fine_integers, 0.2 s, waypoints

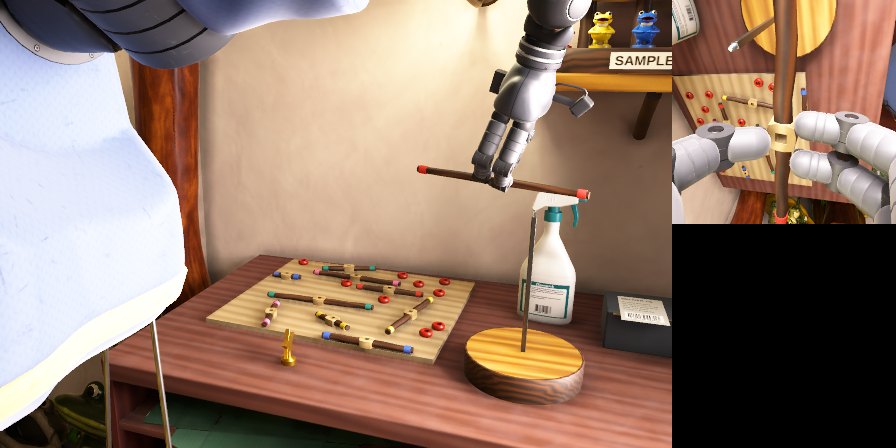R 589 -417 346, 23 27 -93, -97 13 -21, 15, tips 0 -21 159, 15 16 160, -15 16 160. Base. Camera -332 -591 524, 87 42 -27, 43 -90 0
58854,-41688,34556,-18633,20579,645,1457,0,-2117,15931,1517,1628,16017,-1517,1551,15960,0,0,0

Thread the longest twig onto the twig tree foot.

57636,-44922,34674,-19865,19596,958,0,0,-1692,15687,1517,1387,15904,-1517,1251,15860,-1,-5,-5
